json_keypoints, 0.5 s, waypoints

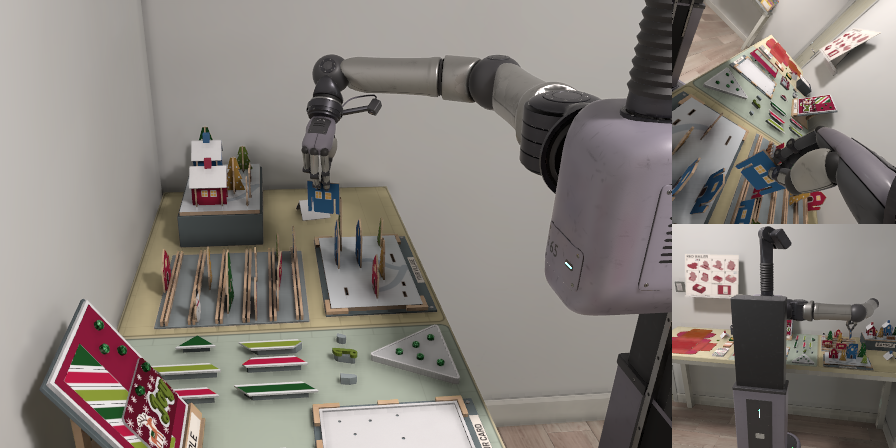R 353 -466 175, 1 5 -100, 36 93 5, 0, tips 13 34 104, 21 43 105, 5 43 105, -8 36 47. Base. Camera 451 622 614, -10 -90 -43, -99 11 1
{"arm": {"points": [351.9, -471.8, 294.6, 349.6, -475.5, 174.2, 356.8, -456.9, 175.2], "thumb": [13.1, 34.1, 103.8], "index": [21.0, 43.4, 105.1], "middle": [5.1, 43.5, 105.0], "ring": [-8.3, 35.8, 47.4]}, "base": [0.0, 0.0, 0.000]}

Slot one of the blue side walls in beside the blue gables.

{"arm": {"points": [307.2, -468.0, 280.2, 305.7, -470.5, 159.8, 306.1, -450.5, 161.0], "thumb": [17.8, 65.7, 85.2], "index": [15.5, 27.9, 96.8], "middle": [3.5, 27.9, 95.1], "ring": [-8.3, 35.8, 47.6]}, "base": [-0.1, 0.0, 0.000]}
